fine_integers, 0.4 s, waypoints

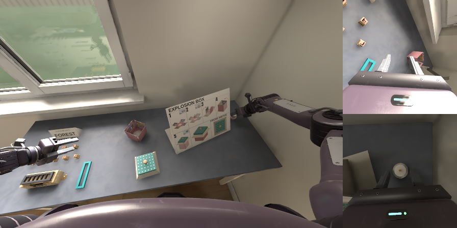R 668 -470 58, 45 10 -89, 22 -97 0, 55. L 381 495 155, 63 -34 -69, 46 -55 69, 51. Base. Head 0 50. Camera 132 0 695, 64 0 -77, 0 -100 0
66776,-46974,5772,-29789,-3356,-7354,5487,38125,49488,15530,22386,9582,6417,5113,0,0,0,2,8716

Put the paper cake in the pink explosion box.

67598,-46910,3788,-29816,-3277,-7394,4907,38095,49502,15533,22385,9577,6419,5113,-1,-3,1,6,8717
